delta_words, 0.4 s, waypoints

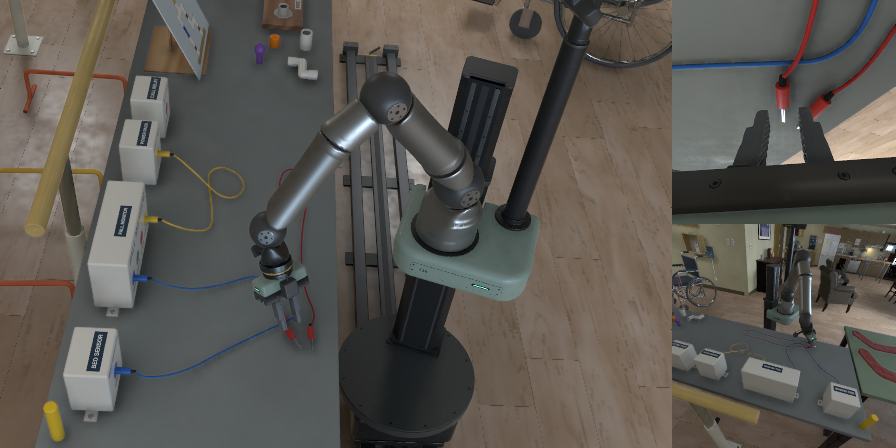R 43 1474 1107, 26 90 -34, 79 0 61, 26. Base. Camera 1523, 7 72 69, 100 -10 0

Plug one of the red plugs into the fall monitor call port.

R left 1 down 30 away 1 cw 4 B500500500
